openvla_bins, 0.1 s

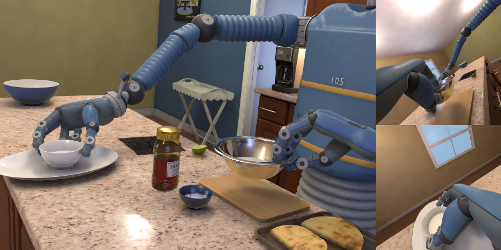R -365 64 1182, -14 73 -66, -99 -10 10, 112, tips 27 -1 198, 42 141 199, 11 135 199, -19 69 90. L 253 83 1028, -68 56 47, 58 80 -13, 0, tips 27 -58 197, 36 -83 200, 8 -82 199, -22 -93 193. Camera 1352, 7 -97 -24

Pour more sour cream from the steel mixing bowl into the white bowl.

128 128 128 128 128 128 162 128 128 128 128 128 128 128 128 128 128 128 128 128 128 128 128 128 128 0 128 128 128 128 128 128 128 128 128 128 128 128
